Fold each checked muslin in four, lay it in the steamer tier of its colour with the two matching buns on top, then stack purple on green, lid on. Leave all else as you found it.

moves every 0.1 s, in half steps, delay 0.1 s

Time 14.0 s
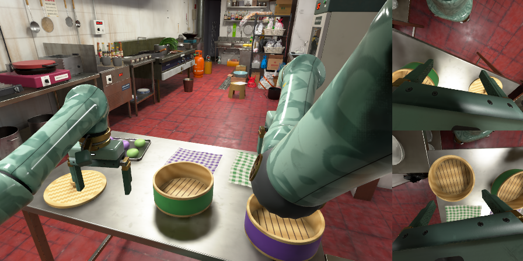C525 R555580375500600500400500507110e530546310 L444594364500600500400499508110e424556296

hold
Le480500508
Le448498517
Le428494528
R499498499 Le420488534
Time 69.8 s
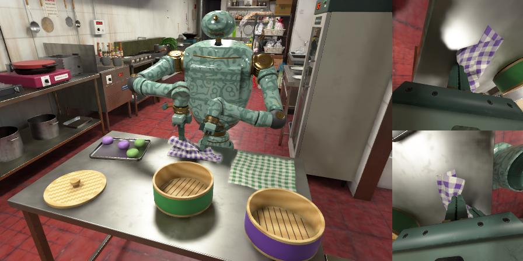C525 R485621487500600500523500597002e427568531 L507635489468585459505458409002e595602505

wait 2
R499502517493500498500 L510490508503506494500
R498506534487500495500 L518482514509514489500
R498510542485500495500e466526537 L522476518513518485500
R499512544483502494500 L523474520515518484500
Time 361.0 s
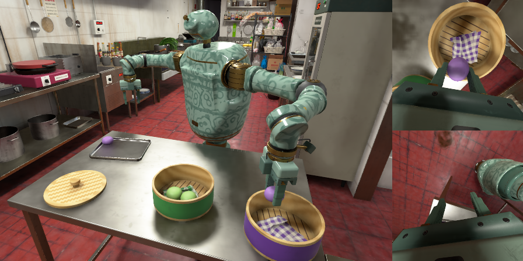C525 R409605567500600500594500533060e414556640 L553607374500600500509500400046e594551434

B498506500
B498504500
hold
hold
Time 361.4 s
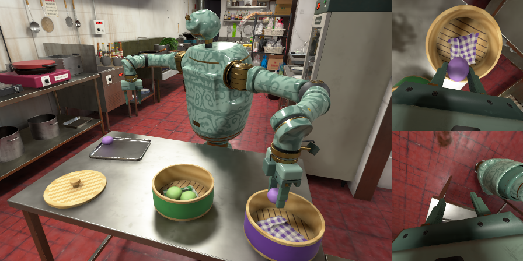C525 R411605566500600500594500533060e416556639 L555607373500600500509500400046e595551433

hold
hold
hold
hold
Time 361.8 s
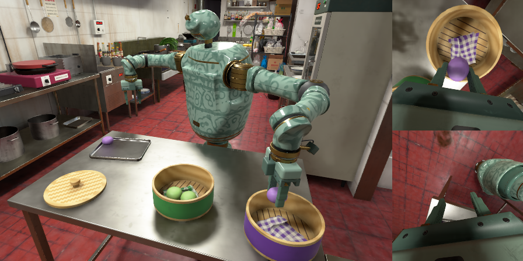C525 R411605566500600500594500533060e416556639 L555607373500600500509500400046e595551433

hold
hold
L499516501
L497536503
L494556505
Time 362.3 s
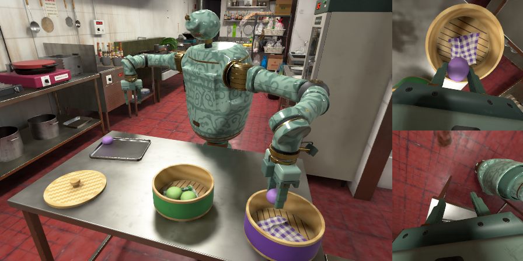C525 R411605566500600500594500533060e416556639 L554611373500600500509500400046e595551433

L493566504
L496560504
L497548503499498501500
L499540501
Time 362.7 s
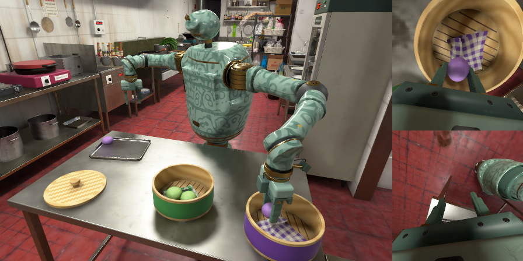C525 R411605566500600500594500533060e416556639 L553624374500600500509500400046e593552432

L500536500
L500534500
L501528501500500500522
L501516501
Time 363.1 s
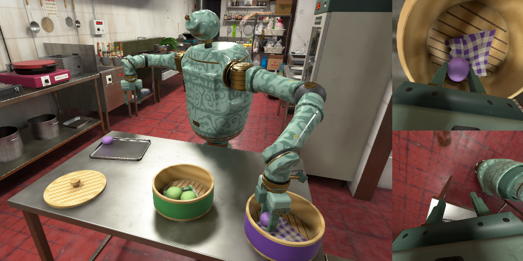C525 R411605566500600500594500533060e416556639 L553631374500600500509500400046e591552430

hold
L501500501
hold
hold
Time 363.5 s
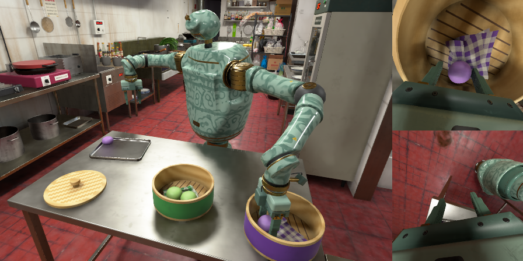C525 R411605566500600500594500533060e416556639 L553632374500600500509500400068e591552430

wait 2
L501476501
L501452501
L493428507
L481416517
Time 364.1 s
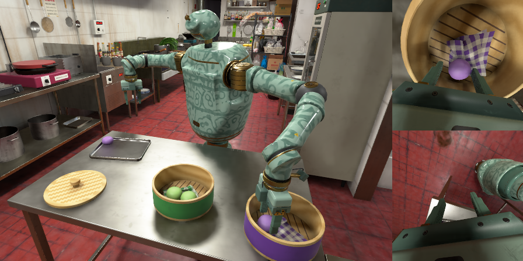C525 R411605566500600500594500533060e416556639 L553625374500600500509500400068e594551432

L459430535
L438456556501502499500
L425478566
L420490570500502500500
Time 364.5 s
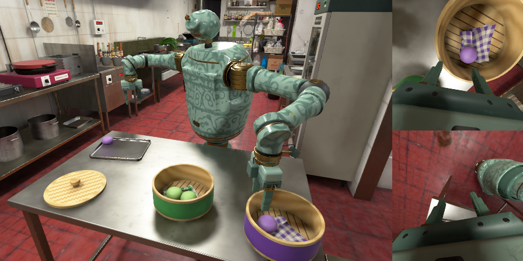C525 R411605566500600500594500533060e416556639 L543612383500600500509500400068e595550433

L421498571500502500500
L423498570503502500500
L420498573503502500500
L420498573
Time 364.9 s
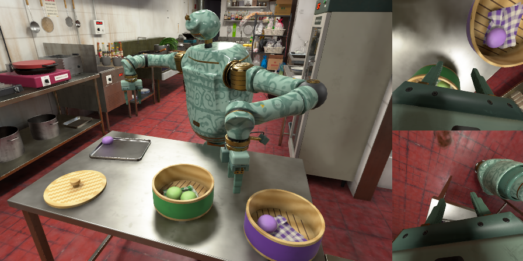C525 R411605566500600500594500533060e416556639 L525611398500600500507500400068e589551429

L421496571500502500500
L423496570501504501500e448500472
L423496570
L423496567500502500500
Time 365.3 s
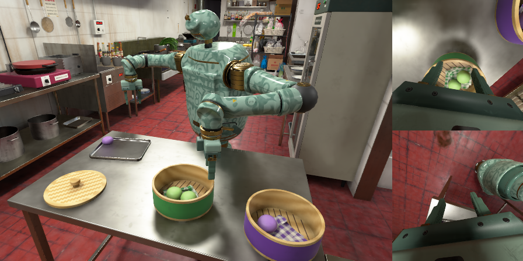C525 R411605566500600500594500533060e416556639 L508611413500600500505500400068e578551423

L423498570
L421496571
L421496571501502501500
L424496568
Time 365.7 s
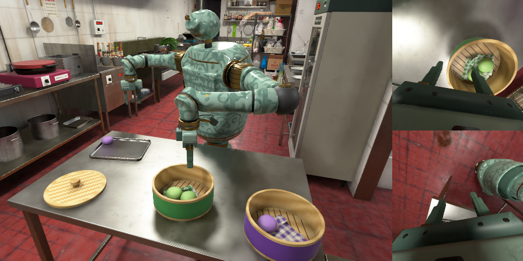C525 R411605566500600500594500533060e416556639 L491610429500600499505499400068e560551419

L422496568500502500500e401490495
L423496567500502500500
L423496570
L423498570501502501500
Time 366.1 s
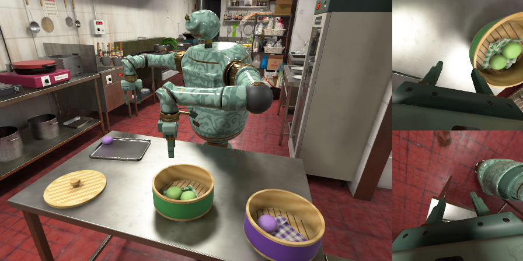C525 R411605566500600500594500533060e416556639 L476610441501600499503499400068e544550418

L423496570501504501500
L423496570
L422496568
L423496567499502501500
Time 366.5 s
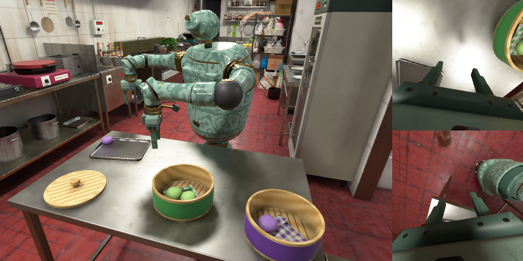C525 R411605566500600500594500533060e416556639 L456609459501600500502500400068e517548425

L422496568
L421496571
L421496571501502501500
L423496567
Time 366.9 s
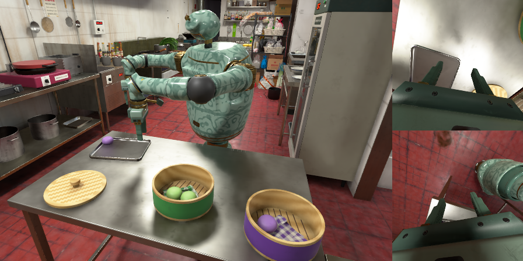C525 R411605566500600500594500533060e416556639 L439609474501600500501500400068e497548438

L423498567500502503500
L426498564500502503500
L439498552
L457498536
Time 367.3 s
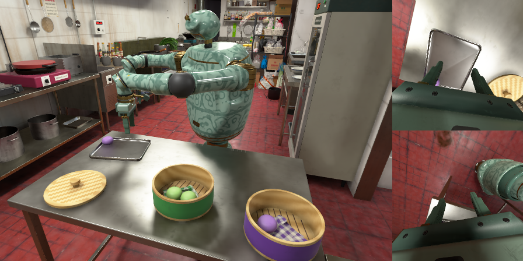C525 R411605566500600500594500533060e416556639 L424608487501600500499500400068e486548450

L478498517500502503500
hold
hold
hold
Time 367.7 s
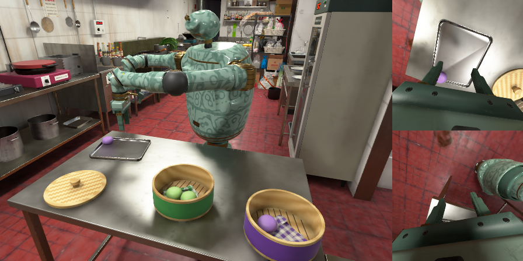C525 R411605566500600500594500533060e416556639 L418608492500600500498500400068e482549457

hold
hold
B501498500
B505492500
B510483500
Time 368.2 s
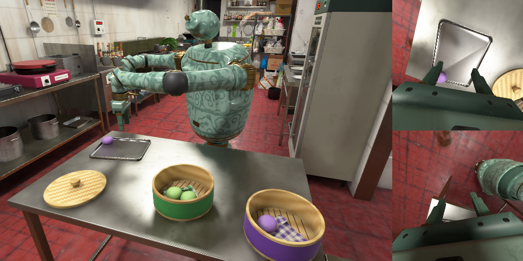C525 R410605566500600500594500533060e414556639 L418608492500600500498500400068e480549458

B515475500
B518470500
B520467500
B520466500
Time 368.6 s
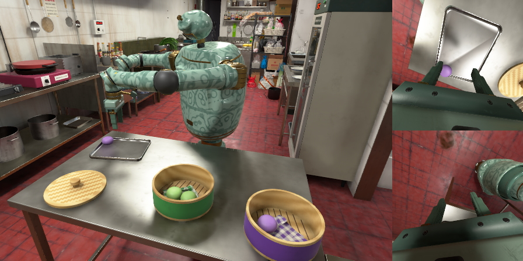C525 R398605572500600500594500533060e401556646 L406608498500600500498500400068e467549464

B519467500
B517472500
B513479500
B507488500
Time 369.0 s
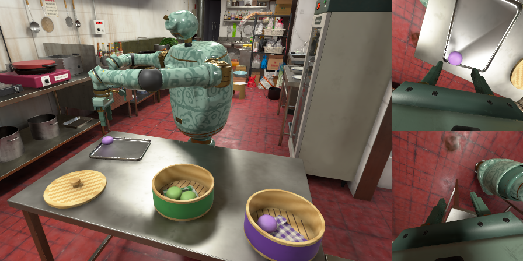C525 R384606579500600500594500533060e388556652 L391608505500600500498500400068e454549470

hold
hold
hold
hold
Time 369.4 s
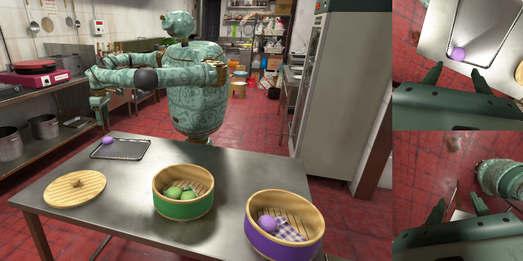C525 R382605580500600500594500533060e387556652 L390608505500600500498500400068e453549470

hold
hold
hold
L501522499
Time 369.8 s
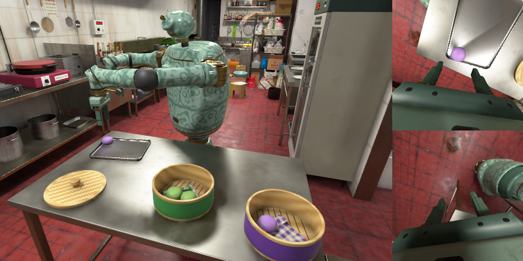C525 R382605580500600500594500533060e387556652 L390608505500600500498500400068e453549470

L501546499
L500568497
L500576497
L501568499
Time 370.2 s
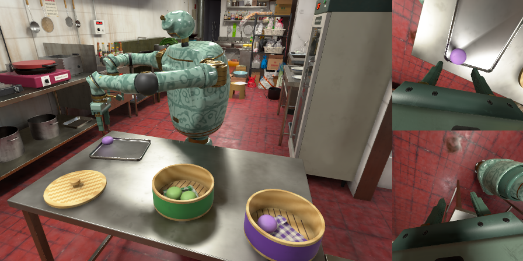C525 R382605580500600500594500533060e387556652 L390617505500600500498500400068e453554471

L501552499
L501542499
L501536499
L500520494
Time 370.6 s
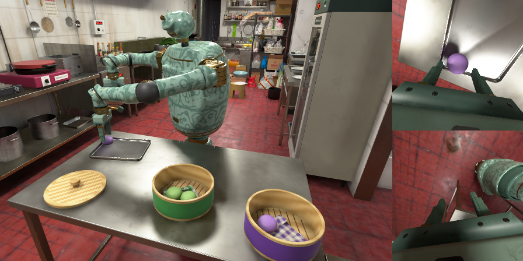C525 R382605580500600500594500533060e387556652 L390631505500600500498500400068e453564472

L499506484
L499500482
L501502483
L501510489
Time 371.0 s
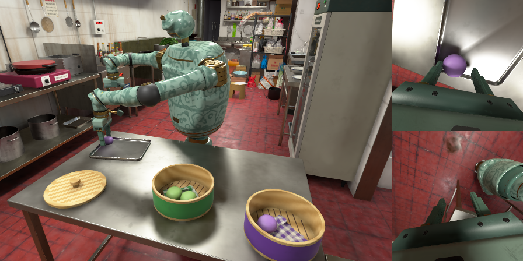C525 R382605580500600500594500533060e387556652 L390633502500600500498500400068e454564471

L502516496
L501512501
hold
hold
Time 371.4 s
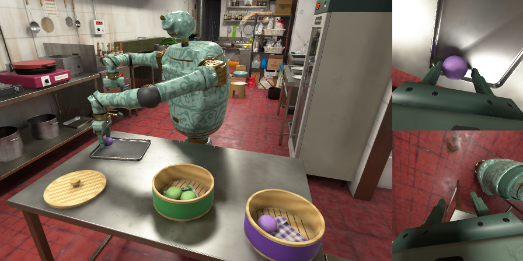C525 R382605580500600500594500533060e387556652 L390635501500600500498500400068e454566471

L501498499500500500478
hold
hold
hold
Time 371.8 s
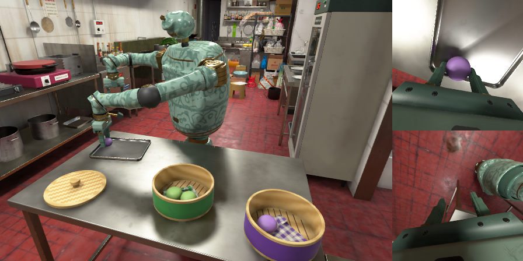C525 R382605580500600500594500533060e387556652 L390635500500600500498500400050e454566471

L501500501
hold
hold
hold
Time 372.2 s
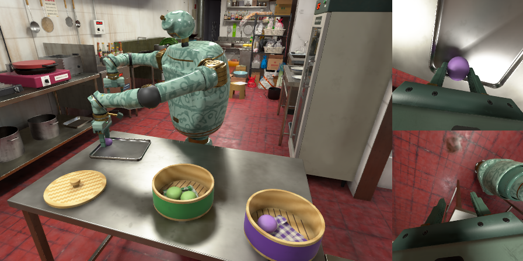C525 R382605580500600500594500533060e387556652 L390635501500600500498500400046e454566471

L500478500
L503456497
L519442483
L540438464
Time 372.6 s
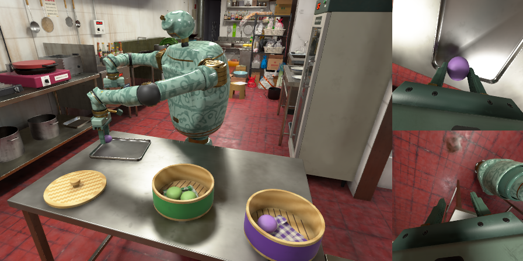C525 R382605580500600500594500533060e387556652 L391628499500600500498500400046e456561468

L558452445
L570474434501502499500
L579484429
L577486430
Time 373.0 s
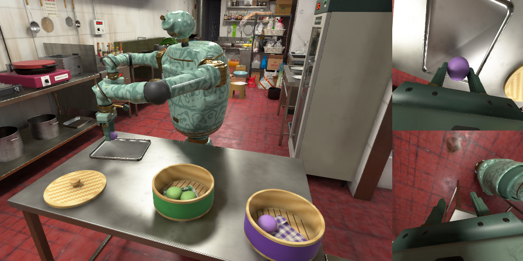C525 R382605580500600500594500533060e387556652 L405621486499600500497500400046e469556451

L577486427
L576486429
L577486430501502499500
L577486430
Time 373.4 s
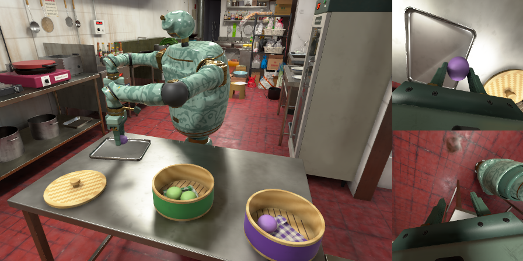C525 R382605580500600500594500533060e387556652 L422618471499600500497500400046e487554439

L577486427
L576486429499502499500
L577486427
L577486430
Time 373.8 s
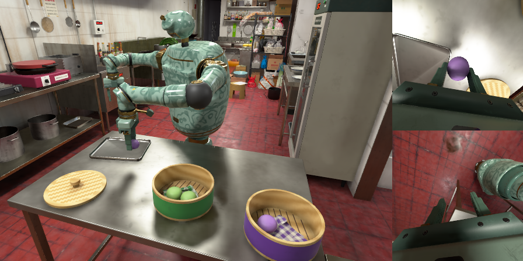C525 R382605580500600500594500533060e387556652 L438615455499600500495500400046e507553433

L577486430
L577486427
L576486429500502500500
L576486429
